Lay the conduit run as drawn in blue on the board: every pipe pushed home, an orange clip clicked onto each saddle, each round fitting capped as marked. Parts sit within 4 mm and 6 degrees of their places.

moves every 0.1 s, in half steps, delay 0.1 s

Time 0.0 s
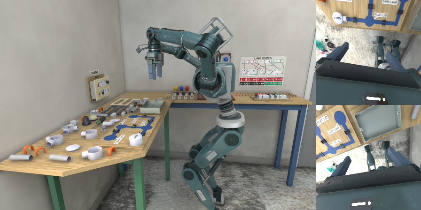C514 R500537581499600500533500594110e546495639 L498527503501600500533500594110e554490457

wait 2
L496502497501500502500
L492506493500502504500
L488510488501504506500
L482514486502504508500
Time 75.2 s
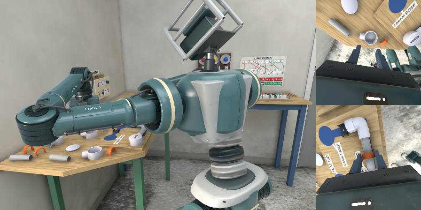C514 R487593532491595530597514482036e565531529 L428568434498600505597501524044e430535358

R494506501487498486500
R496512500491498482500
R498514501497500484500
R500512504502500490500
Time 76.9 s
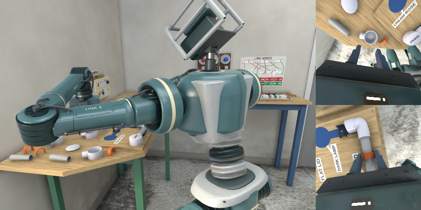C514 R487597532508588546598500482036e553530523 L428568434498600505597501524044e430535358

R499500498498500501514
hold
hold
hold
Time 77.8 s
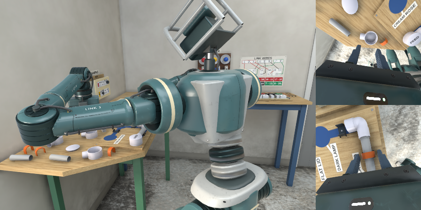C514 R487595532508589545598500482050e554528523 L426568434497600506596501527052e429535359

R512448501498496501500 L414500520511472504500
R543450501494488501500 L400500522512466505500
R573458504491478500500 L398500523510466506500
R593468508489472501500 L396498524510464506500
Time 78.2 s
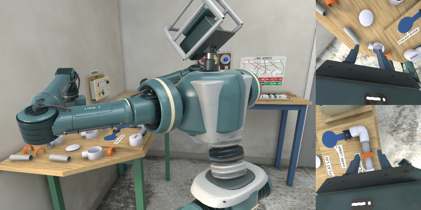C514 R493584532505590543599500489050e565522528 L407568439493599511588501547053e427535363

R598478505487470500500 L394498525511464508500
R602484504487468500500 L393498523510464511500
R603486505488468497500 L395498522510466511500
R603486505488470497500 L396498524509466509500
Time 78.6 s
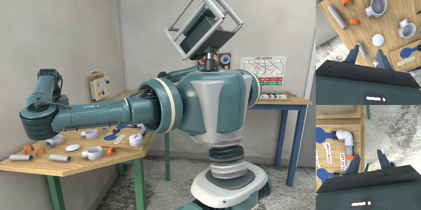C514 R514579533495594535599501511050e592521533 L385568444485598515573501568053e424535371

R605486505488470497500 L393500523507464510500
R605486505488468495500 L393502523508464512500
R605484505488468495500 L395506522506464513500
R606484504487468495500 L399522521506466513500e491494569
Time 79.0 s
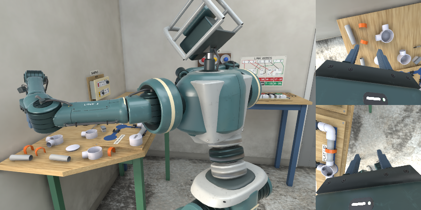C514 R536576534490596525594500534050e619523530 L362568449474595516553500585053e421535385

R605486505488470493500 L413542518505472511500
R605486505489470492500 L444564512504482507500
R606486504489468492500 L474578506500492504500
R606484504489468492500 L493562504
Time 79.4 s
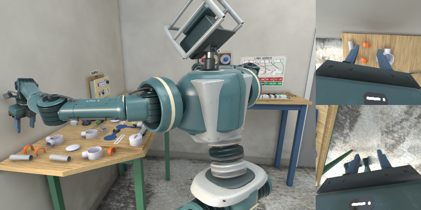C514 R559572535490598515584500555050e641528519 L347579452467594513537501593053e420538394

R605484505489470492500 L498540501
R600486504489472492500 L500520500
R593486504491472491500
R569488504494480492500
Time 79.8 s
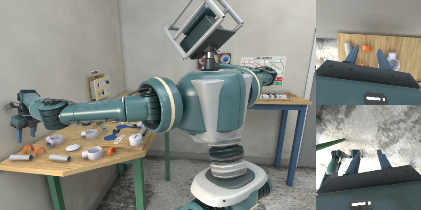C514 R581569536492600506569501572050e654533506 L346587452466593513537501593053e420540393

R544492503497488495500
R521498501498494496500
hold
hold
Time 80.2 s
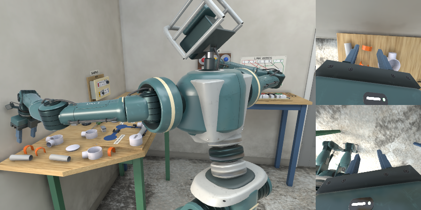C514 R589568536495600503563500578050e657534503 L346587452466593513537501593053e420540393

hold
hold
hold
hold
L500514500
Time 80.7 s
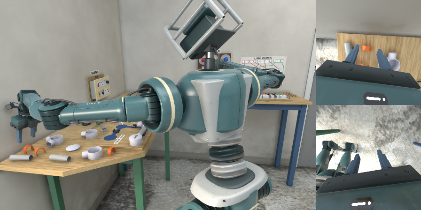C514 R589568537496600503563500578050e657534504 L346587452466593513537501593053e420540393

L500530500
L498548501502498499500
L498558501
L498550501
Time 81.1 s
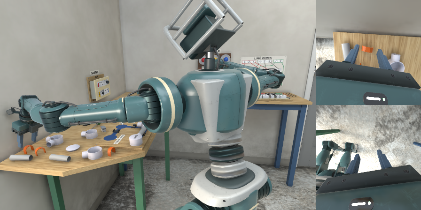C514 R589568537496600503563500578050e657534504 L346596452466593513536500593053e420543394

L500534500
L500516500
hold
hold
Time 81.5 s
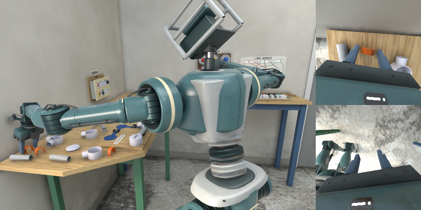C514 R589568537496600503563500578050e657534504 L346601452466593513536500593053e421545394

L502500499500500500460
L502500499500500500460
L499500498500500500460
L499500498500500500461
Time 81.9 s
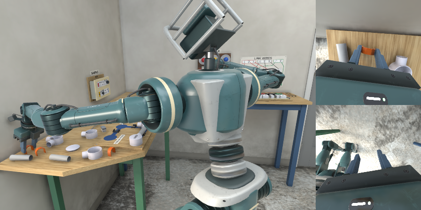C514 R589568537496600503563500578050e657534504 L346601452466593513536500593037e421545394

hold
L500500500
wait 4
L500482500
L503460501
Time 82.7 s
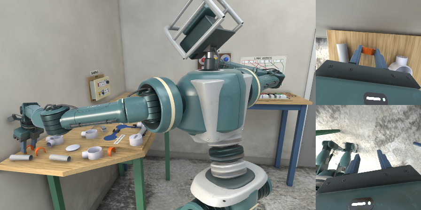C514 R589568537496600503563500578050e657534504 L346599452466593513536500593036e420544393

L518432505500504500500
L538420510500512500500
L567434519500522500500
L592460524500528500500
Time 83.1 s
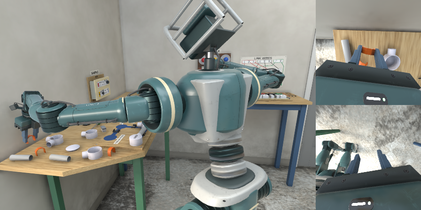C514 R589568537496600503563500578050e657534504 L354585454467593516544500590036e421540387

L606482526500532500500
L612496528499534498500
L612502530499534498500
L612502530501536497500
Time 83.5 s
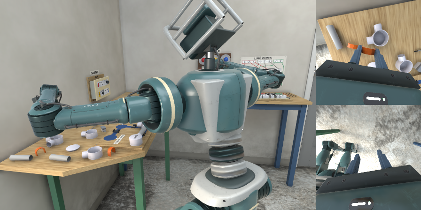C514 R589568537496600503563500578050e657534504 L378582460471593523564501577036e422539377

L612502530501536497500
L612502530500534500500
L612502530500534500500
L612502528499534498500
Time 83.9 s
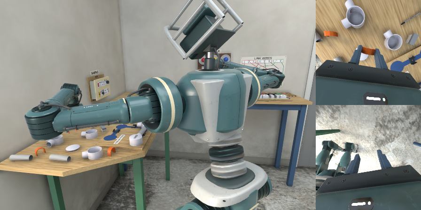C514 R589568537496600503563500578050e657534504 L402582466478593530582501558036e423539374

L612502528499534498500
L612502528499536498500e494496519
L612500528500536500500
L612498528500534500500
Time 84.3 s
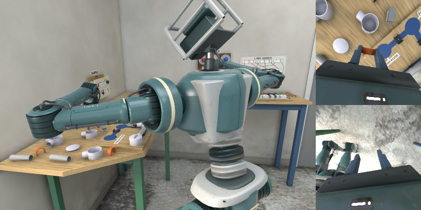C514 R589568537496600503563500578050e656535504 L426582471487593534594501534036e422539378

L612500528499534498500
L612502528499534498500
L612502528502534499500
L612500528502534499500
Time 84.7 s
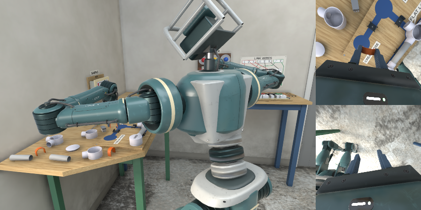C514 R589568537496600503563500578050e656535504 L450582477496593537600501510036e420541389

R500500500 L611502526500534500500e499504576
Re500500500 L608506525500534500500e502500581
L597520521499530498500
L578534518499524498500
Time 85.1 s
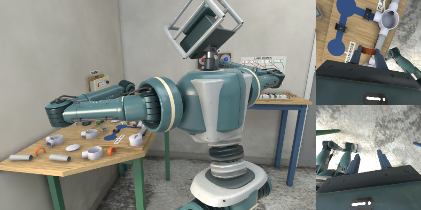C514 R589568537496600503563500578050e656535504 L473584482505593536599500485036e421542405

L544538512
L515536504500504500500
L502522499
hold
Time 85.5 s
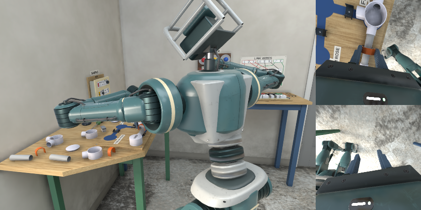C514 R589568537496600503563500578050e656535504 L479591483507593536598500480036e422545410

hold
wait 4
L500504500494500510500
L502508499486500520500
L504510498483500524500
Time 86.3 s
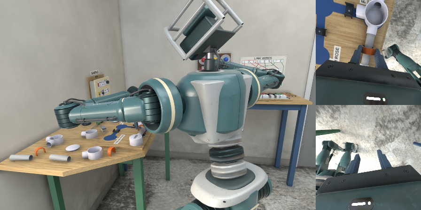C514 R589568536496600503563500578050e656535504 L479592483503594533598504480036e423545415

L502510499486498520500
L497508499486498513500
L494506501487498506500
L495504503487498495500
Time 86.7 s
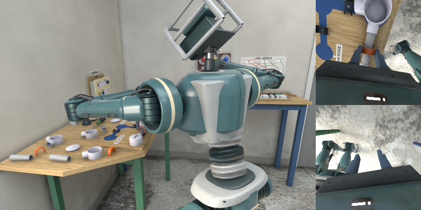C514 R589568537496600503563500578050e656535504 L480593483491597522597514479036e426544424

L495508503487498486500
L496512502491498482500
L496516502497500484500
L500510504502500490500
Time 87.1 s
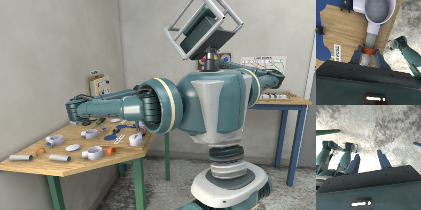C514 R589568537496600503563500578050e656535504 L479595483500599514598502479036e425546421

L502504508506500495500
L501502506520500495500
L501504502532500493500
L500512500532500493500
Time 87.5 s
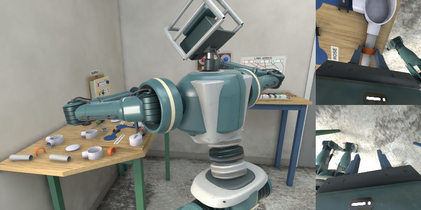C514 R589568536496600504563500578050e656535504 L479596483506597523598499479036e423548415

L499518498524500495500
L499524498513500498500
L500530500
hold
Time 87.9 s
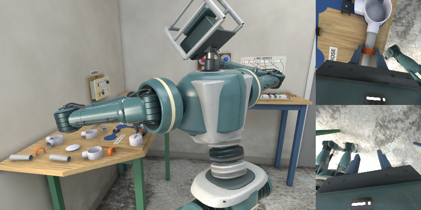C514 R589568536495600504563500578050e656535504 L479597483508592538598500479037e422549408

hold
hold
L500518500
L500508500
L500502500
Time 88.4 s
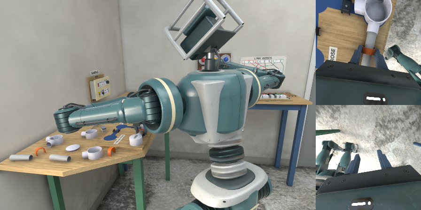C514 R589568536496600503563500578050e656535504 L479597483508592537598500479036e422549408

L500500500500500500514
hold
hold
hold
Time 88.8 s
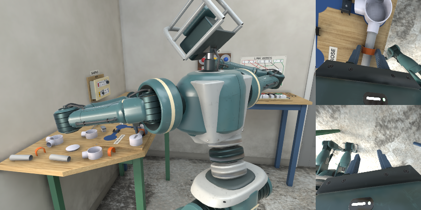C514 R589568537496600503563500578050e656535504 L479597483508592537598500479050e422549408

hold
hold
L500484500
L498468501
L496454500500498500500
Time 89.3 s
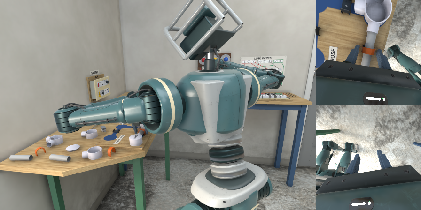C514 R589568537496600503563500578050e656535504 L479595483508592537598500479050e422548408

L487450495500494500500
L455458482498482501500
L422472467494470501484
L403486461491462500500
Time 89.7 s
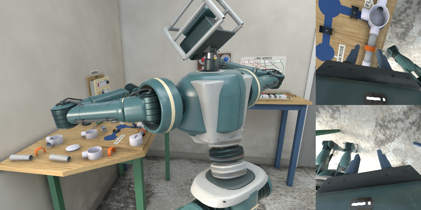C514 R589568537496600503563500578050e656535504 L472585481504593537599500488050e420543401

L399496458491460500500
L399502458491460500500
L398504456490460498500
L401504457490460498500
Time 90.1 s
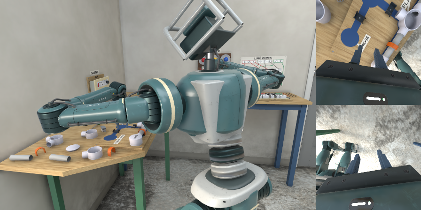C514 R589568537495600503563500578050e656535504 L450585472495595530598500518034e421541385

L401504457490460498500
L401504457492460497500
L401504457492460497500
L404504458491460495500
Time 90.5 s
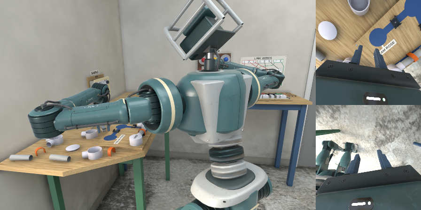C514 R589568537496600503563500578050e656535504 L429585463489597521589499546034e423540375

L401502457493460495500
L401502457493460495500
L404502458493460495500e502492490
L404504458493460495500e500494496
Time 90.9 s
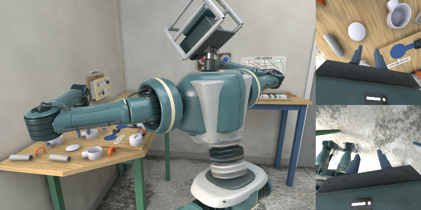C514 R589568537496600503563500578050e656534504 L407586454489599512571499570034e424539372

L404502458495460494500e499498503
L404504458495460494500e496500511
L405502460495460494500
L406502462496460493500
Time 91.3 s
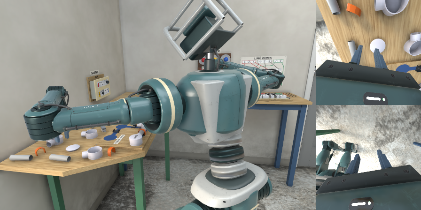C514 R589568537495600503563500578050e656534504 L386587444492600505547500588034e423538374

L406502462498460492500
L410502462498462492500
L419502466497466495500
L439502476498476496500
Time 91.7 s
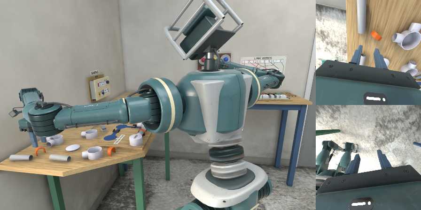C514 R589568537496600503563500578050e656534504 L366587436498600501519500598034e421539383

L462502485499484498500
L482500495
hold
hold
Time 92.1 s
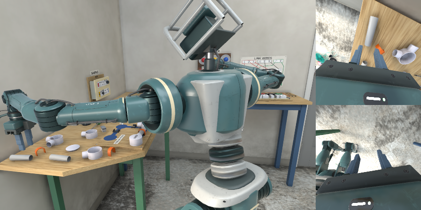C514 R589568537496600503563500578050e656534504 L359588433499600500509500600034e420539388

L500500500500500500500
hold
hold
hold
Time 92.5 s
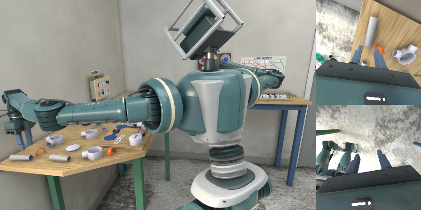C514 R589568537496600503563500578050e656534504 L359588433499600500509500600034e420539388

L498516501
L497534499
L499552498
L499562498498498501500
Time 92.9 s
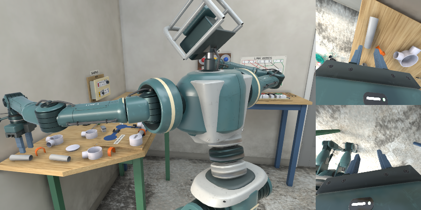C514 R589568537496600503563500578050e656534504 L359594433499600500509500600034e421541388

L499552498
L500536500
L500516500
hold
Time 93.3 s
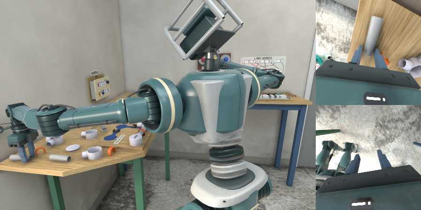C514 R589568537496600503563500578050e656534504 L359603433499600499508501600034e421544389

hold
L500500500500500500466
hold
hold
hold
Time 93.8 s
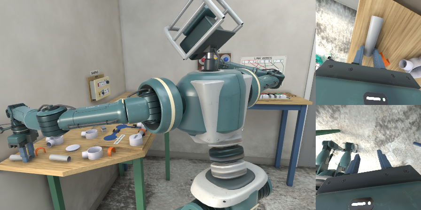C514 R589568537496600503563500578050e656534504 L359603433499600499508501600024e421544389

hold
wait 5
R482500495500498500460 L500482500
R461500488500494500460 L501460502500498500500
R431500478500488500460 L510434511500488500500
